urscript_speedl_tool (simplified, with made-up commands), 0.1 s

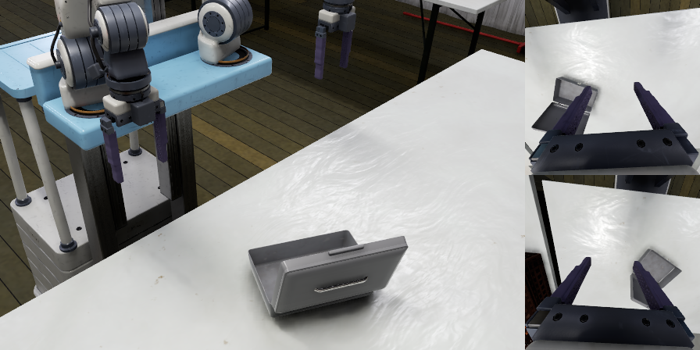R -203 529 771, 0 100 0, 71 0 71, 80. L 169 517 1159, 0 100 0, 71 0 70, 80. Camera 895, 1 58 81, 100 -2 0

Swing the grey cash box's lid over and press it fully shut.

right: speedl(in_tool([0.000, 0.000, 0.000, 0.00, 0.00, 0.00]), a=5)
right: rq_move(0)
left: speedl(in_tool([-0.001, -0.001, 0.000, 0.00, 0.00, 0.00]), a=5)
left: rq_move(0)
